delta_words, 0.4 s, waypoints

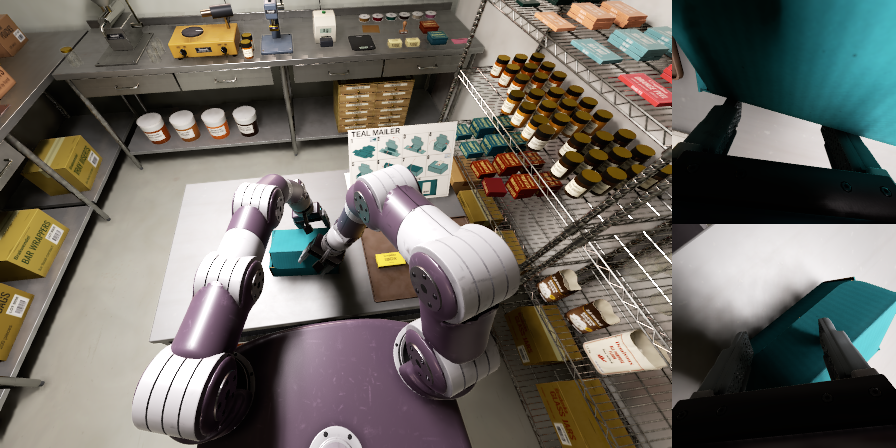R -72 780 370, -47 88 -3, -84 -44 31, 70. L -74 841 551, 24 97 6, -97 24 -4, 84. Base. Head -8 56. Camera 901, 0 83 56, 100 0 0

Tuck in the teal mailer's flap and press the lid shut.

R right 2 up 2 away 15 tipaway 5 ccw 7 tipright 1 open 1 L down 1 near 2 ccw 1 close 1 B500500500 E503498
